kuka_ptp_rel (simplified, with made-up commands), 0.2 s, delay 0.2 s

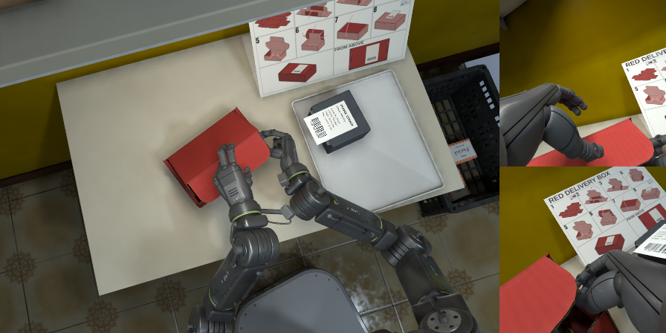R joints 22 22 -32 113 -16 -64 121, 605 -120 94, 74 54 -40, 59 -81 0, 1, tips 13 30 104, 20 45 105, 5 44 106, -9 36 47, -18 35 43. L joints 35 0 -40 116 -17 -79 55, 561 -39 200, 59 -35 -73, -80 -19 -56, 54, tips 13 -6 105, 20 -73 105, 5 -72 105, -9 -34 55, -18 -32 50. Torso joints 600. Base. Camera 376 30 1052, 18 -10 -98, -46 -89 0

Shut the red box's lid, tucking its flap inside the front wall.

R: GRIP(0.0)
L: PTP_REL {A1 0.10, A2 0.49, A3 -0.49, A4 -0.46, A5 0.41, A6 0.54, A7 0.61}
L: GRIP(54.3)
